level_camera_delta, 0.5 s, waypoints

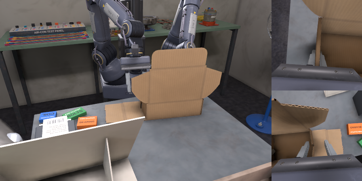R 1 384 738, 6 93 -37, -99 1 -14, 50. L 241 473 804, 9 81 -58, -99 0 -16, 8. Base. Camera 495, 0 47 88, 100 1 0

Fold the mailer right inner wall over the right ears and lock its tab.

R406557492542497501500 L501506498499498501498 B500500501
